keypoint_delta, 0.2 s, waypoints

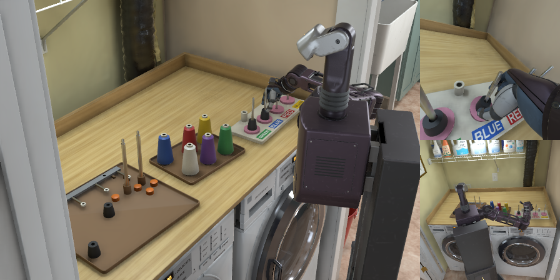R 198 978 1846, -37 93 -5, -18 -2 98, 29, tips 13 11 104, 12 68 105, 5 36 63, -8 35 54, -18 33 50. Base. Camera 1054, 0 52 85, 100 0 0

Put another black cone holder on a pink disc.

R491407492500499494498499503t500500500i500500500m500500500r500500500l501500500 B500500500
